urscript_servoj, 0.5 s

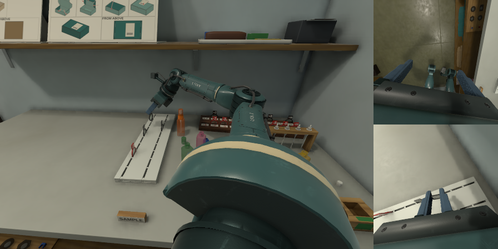R joints 77 89 -70 69 -69 60 -36, 484 -636 106, 66 12 -74, 19 -98 0, 19. L joints 129 25 -114 69 124 -98 39, 520 169 247, 0 0 -100, 0 -100 0, 110. Torso joints 253. Base. Head -67 29. Camera 65 -83 407, 34 -80 -49, -92 -39 0
servoj([1.3421, 1.5553, -1.2264, 1.2010, -1.2051, 1.0553, -0.6365]) # right
rq_move(210) # right
servoj([2.2475, 0.4351, -1.9822, 1.2049, 2.1660, -1.7084, 0.6843]) # left
rq_move(0) # left
set_torso([0.253])
set_base([0.000, 0.000, 0.0000])
set_head([-1.1662, 0.5095])

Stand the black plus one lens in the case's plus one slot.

servoj([1.3368, 1.6537, -1.2033, 1.2468, -1.4237, 0.9861, -0.2553]) # right
rq_move(217) # right
servoj([2.2493, 0.4334, -1.9813, 1.2002, 2.1672, -1.7123, 0.6826]) # left
set_torso([0.251])
set_base([0.000, 0.000, 0.0002])
